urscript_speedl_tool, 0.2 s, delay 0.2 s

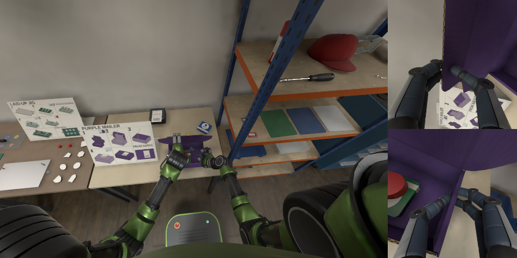R 63 921 436, -15 61 78, 85 -32 42, 6, tips 0 -10 145, 12 18 146, -12 9 147. L -94 731 435, -11 30 95, 4 95 -30, 0, tips 0 5 142, 12 -12 147, -12 -13 147. Base. Head -6 56. Camera 991, 0 83 56, 100 0 0

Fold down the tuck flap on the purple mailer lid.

speedl(in_tool([0.000, 0.000, 0.000, 0.00, 0.00, 0.00]), a=5) # right
rq_move(255) # right
set_thumb([0.000, 0.019, -0.010]) # right
set_index([0.000, -0.016, -0.008]) # right
set_middle([0.000, -0.015, -0.008]) # right
speedl(in_tool([0.001, 0.075, -0.012, 0.89, -0.01, -0.04]), a=5) # left
rq_move(255) # left
set_thumb([0.000, 0.000, 0.000]) # left
set_index([0.000, 0.000, 0.000]) # left
set_middle([0.000, 0.000, 0.000]) # left
set_base([0.000, 0.000, 0.00])
set_head([0.00, 0.00])
